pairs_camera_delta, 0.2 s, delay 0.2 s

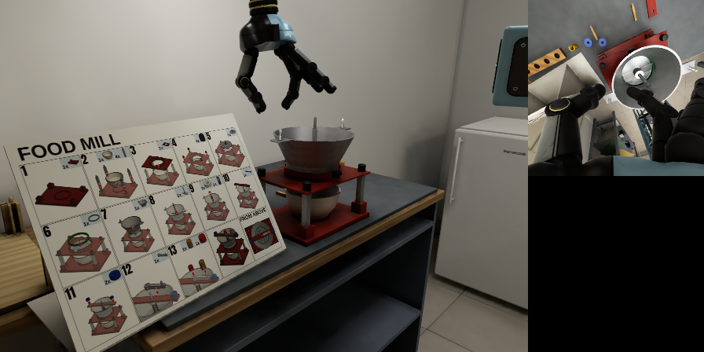R 20 -165 868, 11 95 28, 95 -19 26, 36, tips 0 -30 176, 30 125 156, 0 29 178, -30 125 157. Base. Camera 393, 0 -96 -29

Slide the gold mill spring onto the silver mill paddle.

position x=-97 y=+11 z=-4 rotation rx=-3.6 ry=-11.8 rz=-3.0 grip=+1 thumb thumb_x=+0 thumb_y=-1 thumb_z=+0 index index_x=+0 index_y=+0 index_z=+0 middle middle_x=+0 middle_y=+0 middle_z=+0 ring ring_x=+0 ring_y=+0 ring_z=+0 | base forward=+0 left=+0 turn_left=+0.0
